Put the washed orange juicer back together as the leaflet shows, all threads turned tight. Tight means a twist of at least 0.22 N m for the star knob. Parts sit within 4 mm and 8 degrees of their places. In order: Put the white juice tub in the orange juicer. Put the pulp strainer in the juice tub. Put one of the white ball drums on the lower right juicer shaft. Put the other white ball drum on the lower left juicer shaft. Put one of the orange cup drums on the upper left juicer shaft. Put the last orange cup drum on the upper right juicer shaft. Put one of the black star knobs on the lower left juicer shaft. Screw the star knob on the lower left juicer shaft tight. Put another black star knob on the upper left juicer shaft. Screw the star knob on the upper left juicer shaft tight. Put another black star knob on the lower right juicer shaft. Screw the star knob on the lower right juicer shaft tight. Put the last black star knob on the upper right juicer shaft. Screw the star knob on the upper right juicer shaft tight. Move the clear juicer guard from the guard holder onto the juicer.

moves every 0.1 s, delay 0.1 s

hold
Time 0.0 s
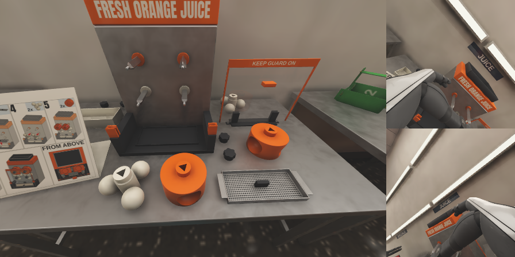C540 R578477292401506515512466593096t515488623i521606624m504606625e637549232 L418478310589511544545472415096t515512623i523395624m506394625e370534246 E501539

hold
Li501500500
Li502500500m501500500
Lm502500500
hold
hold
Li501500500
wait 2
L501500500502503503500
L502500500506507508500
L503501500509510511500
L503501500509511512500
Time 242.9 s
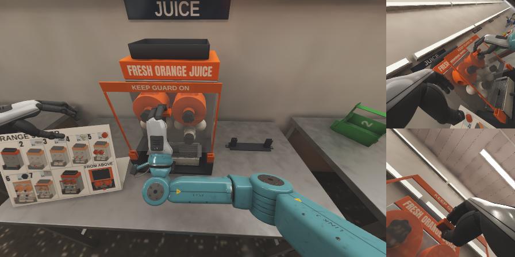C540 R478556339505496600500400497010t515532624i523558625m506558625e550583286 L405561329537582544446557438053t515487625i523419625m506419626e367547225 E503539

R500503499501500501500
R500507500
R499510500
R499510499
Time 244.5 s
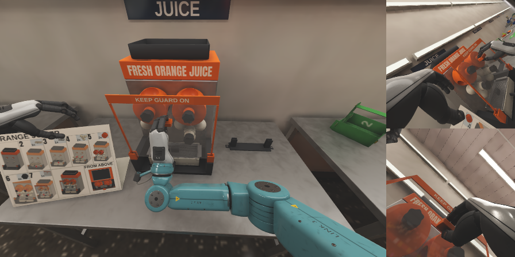C540 R478567339505496600500400496010t515532624i523558625m506558625e549587283 L405561329537582544446557438053t515487625i523419625m506419626e367547225 E503539

R500510499t500506498i500498499m500497499e498507494
Rt500499500i500501500m500501500
Ri500501500
Rt500498500i500502500m500502500
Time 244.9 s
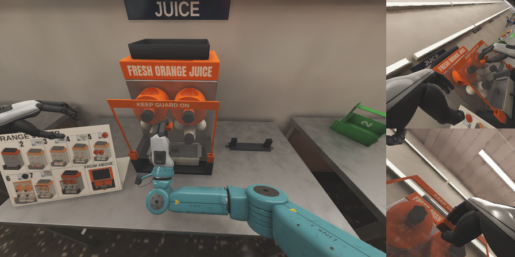C540 R478570339505496600501400496014t515530624i524559625m506559626e548589281 L405562330537582544446557438053t515487625i523419625m506419626e367547225 E503539

Rt500498500i500502500m500502500
Rt500495500i500506500m500507500
Rt500494500i500507500m500508499
Rt500497500i500506500
Rm500503500
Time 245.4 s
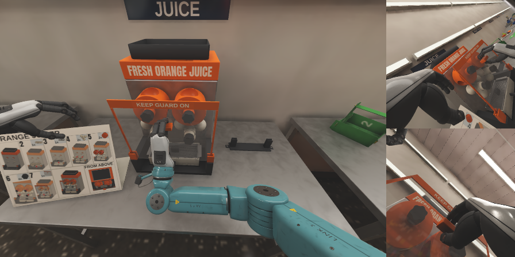C540 R478570339505496600500400496026t514525624i524566625m506566625e548589281 L405562330537582544446557438053t515487625i523419625m506419626e367547225 E503539

R500500498
R500500488t501500500
R499501476t501497500i500504500m500503500e502515487
R501502468t501492501i500509501m500509500
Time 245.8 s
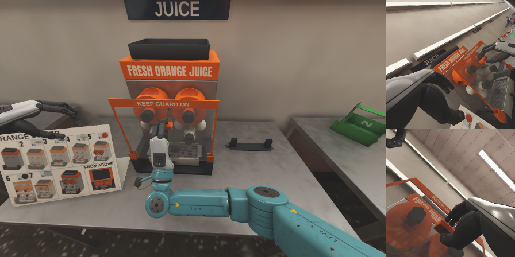C540 R478570336504496600500400496028t515525624i524568625m506568625e548589281 L405562329537582544446557438053t515487625i523419625m506419626e367547225 E503539

R504502463t500486501i500514501m500514500e505519482
R509501462t500483500i500517500m500517500e509520480
R513501463t500486500i500513500m500513500e513522477
R513501468e512519478
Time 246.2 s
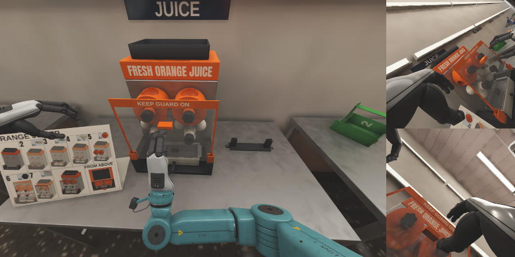C540 R480571320504496600500400496059t515510625i524584626m506584626e551598273 L405562330537582544446557438053t515487625i523419625m506419626e367547225 E503539

R511501476i500503500e509513484
R506501488
R502501496
R500500500
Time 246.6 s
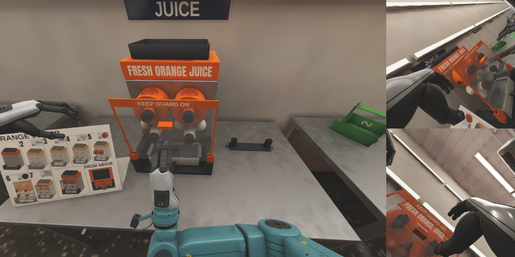C540 R484571311504496600500400496070t515504625i524589626m506589625e555604266 L405562330537582544446557438053t515487625i523419625m506419626e367547225 E503539

R500500500500501500500
hold
hold
hold
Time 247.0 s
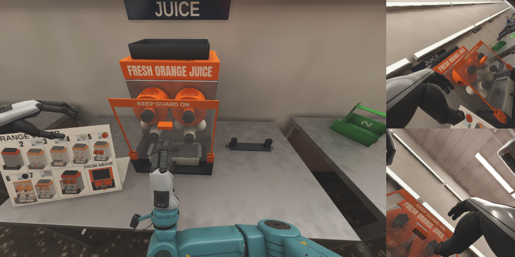C540 R484571311505496600500400496070t515504625i524589626m506589625e555604266 L405562330537582544446557438053t515487625i523419625m506419626e367547225 E503539

hold
hold
hold
hold
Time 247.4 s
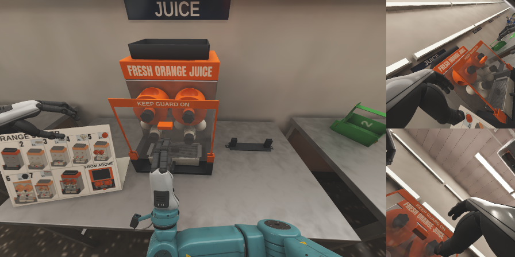C540 R484571311505496600500400496070t515504625i524589626m506589625e555604266 L405562330537582544446557438053t515487625i523419625m506419626e367547225 E503539

hold
hold
hold
hold
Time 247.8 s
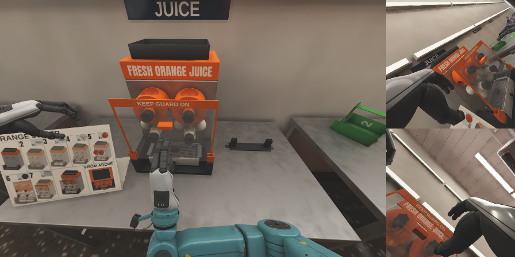C540 R484571311505496600500400496070t515504625i524589626m506589625e555604266 L405562330537582544446557438053t515487625i523419625m506419626e367547225 E503539

done
